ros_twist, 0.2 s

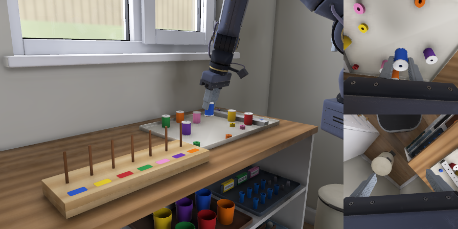R 377 -10 292, 0 0 -100, 0 100 0, 110. L 415 459 97, 19 17 -97, -67 74 0, 30. Base. Camera -527 665 289, 97 -8 -23, -8 -100 0

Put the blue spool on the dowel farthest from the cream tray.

right_twist: {linear: {x: 0.000, y: 0.000, z: 0.000}, angular: {x: 0.00, y: 0.00, z: 0.00}}
right_gripper: {position: 0.110}
left_twist: {linear: {x: -0.204, y: 0.106, z: 0.063}, angular: {x: 0.01, y: -0.01, z: 0.47}}
left_gripper: {position: 0.026}
cmd_vel: {linear: {x: 0.000, y: 0.000}, angular: {z: 0.00}}
